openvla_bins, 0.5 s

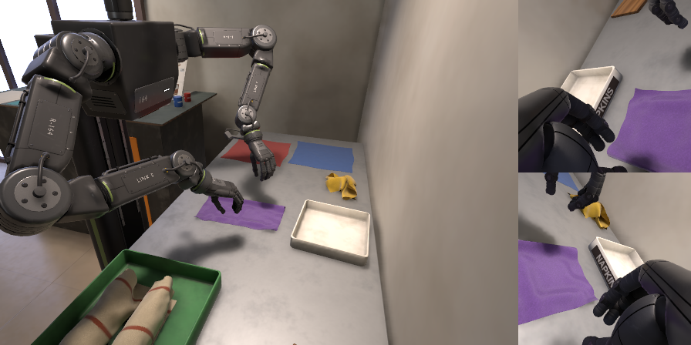R -87 102 820, 14 84 52, 93 -29 23, 20, tips 13 23 104, 17 56 106, 3 56 105, -11 56 102, -23 57 91. L 2 11 969, 1 91 42, -58 -34 74, 24, tips 13 -21 104, 17 -58 105, 3 -58 105, -11 -58 102, -23 -59 92. Base. Camera 1383, 3 -88 -48

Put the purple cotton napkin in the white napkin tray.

134 128 148 132 133 143 146 128 117 128 128 139 128 128 138 128 128 139 128 128 139 128 118 140 130 124 110 127 145 128 137 128 128 120 128 128 120 128 128 119 128 128 120 128 128 128 128
